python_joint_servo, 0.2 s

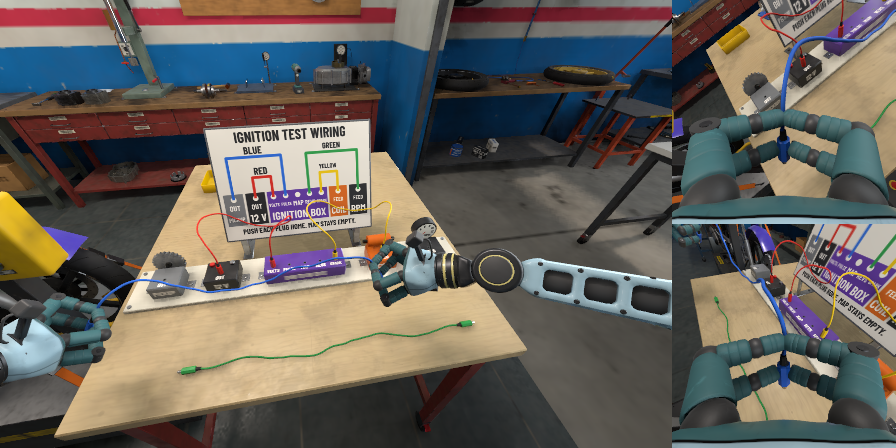R joints 93 81 -113 128 122 -13 37, 457 -130 183, 47 78 -42, 87 -49 8, 0, tips 19 -5 107, 19 6 107, -19 11 107, -19 -12 107. L joints 93 117 -110 133 -94 21 -124, 438 359 174, 79 -31 -53, -54 -78 -33, 0, tips 19 5 108, 19 -6 108, -19 -11 108, -19 11 108. Torso joints 725. Base. Camera 135 -13 594, 75 -11 -65, -15 -99 0
right.servo_j([1.628, 1.406, -1.978, 2.234, 2.133, -0.220, 0.648])
right.gripper.move(0.000)
right.move_thumb(0.019, -0.005, 0.107)
right.move_index(0.019, 0.006, 0.107)
right.move_middle(-0.019, 0.011, 0.107)
right.move_ring(-0.019, -0.012, 0.107)
left.servo_j([1.631, 2.035, -1.922, 2.319, -1.636, 0.367, -2.162])
left.gripper.move(0.000)
left.move_thumb(0.019, 0.005, 0.108)
left.move_index(0.019, -0.006, 0.108)
left.move_middle(-0.019, -0.011, 0.108)
left.move_ring(-0.019, 0.011, 0.108)
torso.move(0.725)
base.move(0.000, 0.000, 0.000)

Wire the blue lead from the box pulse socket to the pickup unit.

right.servo_j([1.636, 1.238, -2.033, 2.188, 2.136, 0.023, 0.716])
right.move_thumb(0.019, 0.002, 0.102)
right.move_index(0.019, -0.005, 0.099)
right.move_middle(-0.019, -0.001, 0.098)
right.move_ring(-0.019, 0.001, 0.098)
left.servo_j([1.681, 1.951, -2.011, 2.240, -1.583, 0.164, -2.115])
left.move_thumb(0.019, -0.002, 0.102)
left.move_index(0.019, 0.006, 0.098)
left.move_middle(-0.019, 0.000, 0.099)
left.move_ring(-0.019, 0.000, 0.099)
